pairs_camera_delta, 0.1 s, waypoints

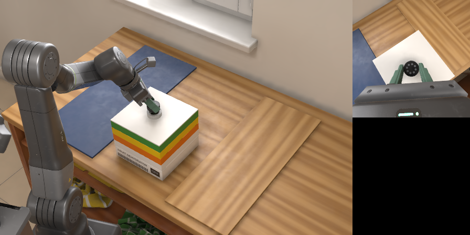R -74 -43 1724, 49 50 72, 38 62 -69, 41. Base. Camera 1352, -4 -73 -68

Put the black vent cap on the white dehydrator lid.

position x=-1 y=+0 z=-1 rotation rx=-0.1 ry=-0.5 rz=-0.2 grip=-4 | base forward=+0 left=+0 turn_left=+0.0
